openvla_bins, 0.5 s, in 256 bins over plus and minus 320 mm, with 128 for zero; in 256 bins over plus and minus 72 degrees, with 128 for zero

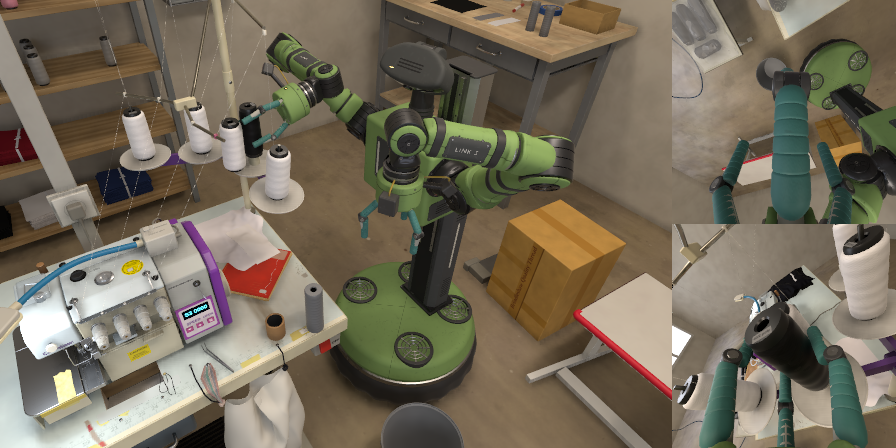R -201 -218 1054, -80 55 -24, -55 -53 64, 62. L 114 23 909, 0 76 65, -55 -54 63, 102. Camera 1621, 0 -76 -65

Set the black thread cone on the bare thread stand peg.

128 131 131 128 128 128 132 128 128 128 128 128 128 255
